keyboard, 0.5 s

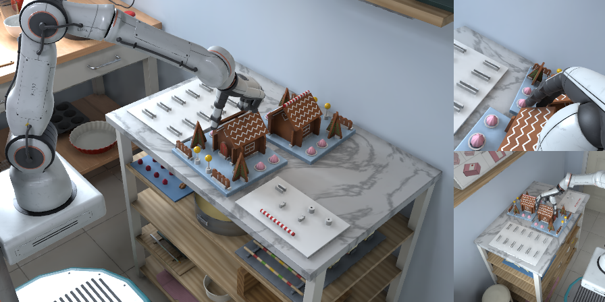R 24 898 1360, -13 98 18, 71 -3 70, 121, tips 21 -4 178, 34 135 179, 9 142 178, -14 60 80, -31 60 73. Base. Camera 1031, 1 61 79, 100 -1 0

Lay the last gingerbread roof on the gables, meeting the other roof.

> f11 x15
